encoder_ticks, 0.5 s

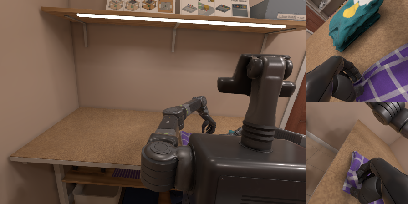R joints 83 59 -76 123 104 -50 -29, 395 -93 29, 2 20 -98, 9 97 20, 14, tips 15 33 124, 21 62 125, 4 62 125, -13 62 122, -27 63 110. L joints 97 -8 -79 33 100 -76 -50, 613 -96 29, -1 16 -99, -3 99 16, 16, tips 15 -31 124, 21 -62 125, 4 -62 125, -12 -62 122, -27 -62 109. Torso joints 180. Base. Camera -267 241 510, 95 2 -31, 4 -100 6
2993,2715,1179,3443,3232,1483,1713,14,15,33,124,21,62,125,4,62,125,-13,62,122,-27,63,110,3154,1957,1154,2419,3188,1186,1476,16,15,-31,124,21,-62,125,4,-62,125,-12,-62,122,-27,-62,109,180,0,0,2048

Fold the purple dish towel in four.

3027,2703,1166,3440,3205,1421,1755,28,15,25,124,21,69,125,4,68,125,-13,69,122,-27,71,110,3144,1974,1145,2446,3231,1233,1469,29,15,-26,124,21,-68,125,4,-68,125,-12,-69,122,-27,-72,109,180,0,0,2048
